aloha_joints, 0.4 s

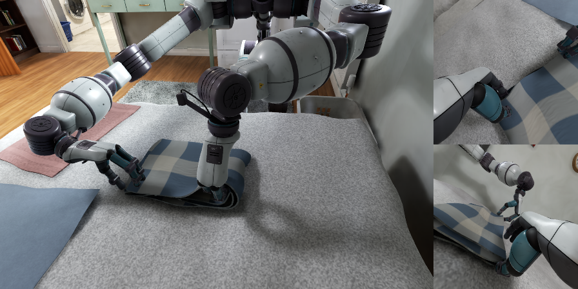R joints 109 37 -53 42 131 -83 -93, 965 -297 47, 11 52 -85, 6 85 53, 66, tips 22 14 153, 30 101 154, 6 102 155. L joints 134 13 -93 60 84 -80 46, 943 -39 78, -46 2 -89, -89 4 46, 13, tips 21 -42 153, 30 -75 155, 6 -75 154. Torso joints 126. Camera 1357 73 544, -75 -20 -63, -22 97 -5
[2.338, 0.224, -1.626, 1.052, 1.470, -1.396, 0.796, 0.11, 0.021, -0.042, 0.153, 0.030, -0.075, 0.155, 0.006, -0.075, 0.154, 1.905, 0.641, -0.930, 0.731, 2.278, -1.453, -1.624, 0.56, 0.022, 0.014, 0.153, 0.030, 0.101, 0.154, 0.006, 0.102, 0.155, 0.126]

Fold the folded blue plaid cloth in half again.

[2.340, 0.215, -1.621, 1.032, 1.473, -1.400, 0.783, 0.17, 0.021, -0.036, 0.153, 0.030, -0.080, 0.155, 0.006, -0.080, 0.155, 1.905, 0.640, -0.930, 0.731, 2.278, -1.453, -1.624, 0.56, 0.022, 0.014, 0.153, 0.030, 0.100, 0.154, 0.006, 0.102, 0.155, 0.126]
